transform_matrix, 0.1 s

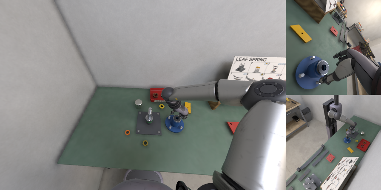R 436 -194 125, 0 0 -100, -24 -97 0, 50, tips 13 -3 105, 12 82 106, 5 37 62, -8 34 56. Base. Head 4 49. Camera 129 4 647, 66 5 -75, 7 -100 0
matrix: 0.971 -0.240 -0.001 0.436 -0.240 -0.971 0.002 -0.194 -0.002 -0.002 -1.000 0.125; gripper: 0.050; thumb: 0.013 -0.003 0.105; index: 0.012 0.082 0.106; middle: 0.005 0.037 0.062; ring: -0.008 0.034 0.056
base: 0.000 0.000 0.000
head: 0.075 0.849

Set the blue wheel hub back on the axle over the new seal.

gripper: 0.057; thumb: 0.013 -0.007 0.104; index: 0.017 0.087 0.105; middle: 0.004 0.046 0.089
